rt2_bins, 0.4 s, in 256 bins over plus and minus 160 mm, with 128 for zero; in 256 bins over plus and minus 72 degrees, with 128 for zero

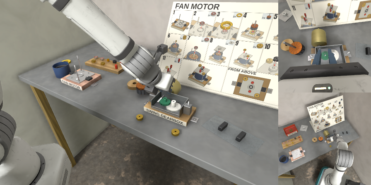R 249 -492 95, 47 -45 -76, -68 -73 1, 22. Base. Camera -285 -359 461, 82 -6 -56, -12 -99 -8

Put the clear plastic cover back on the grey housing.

0 123 122 177 126 127 121 111 128 128 128
